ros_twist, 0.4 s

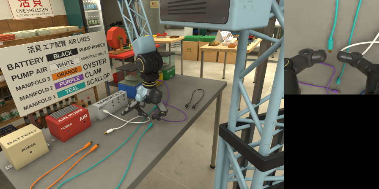R 364 228 55, 16 1 -99, 63 77 11, 19, tips 0 -22 158, 30 125 157, 0 20 160, -30 125 157. Base. Camera -368 440 517, 89 -22 -41, -28 -96 -8

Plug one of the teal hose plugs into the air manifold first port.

twist: {linear: {x: 0.000, y: 0.011, z: -0.103}, angular: {x: 0.00, y: 0.00, z: -0.02}}
gripper: {position: 0.020}
thumb: {thumb_x: 0.000, thumb_y: 0.000, thumb_z: 0.000}
index: {index_x: 0.000, index_y: 0.000, index_z: 0.000}
middle: {middle_x: 0.000, middle_y: 0.000, middle_z: 0.000}
ring: {ring_x: 0.000, ring_y: 0.000, ring_z: 0.000}
cmd_vel: {linear: {x: 0.000, y: 0.000}, angular: {z: 0.000}}
